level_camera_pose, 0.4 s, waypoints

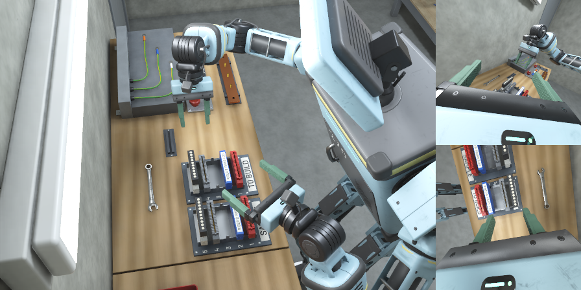R -62 921 840, 6 91 -40, -99 -1 -17, 60. L 67 802 553, -69 7 72, 72 1 69, 110. Base. Camera 1122, 0 77 63, 100 0 0
R485730460506591460401499483060 L517701388431507572572501569110 B500500500

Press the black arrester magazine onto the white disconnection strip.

done
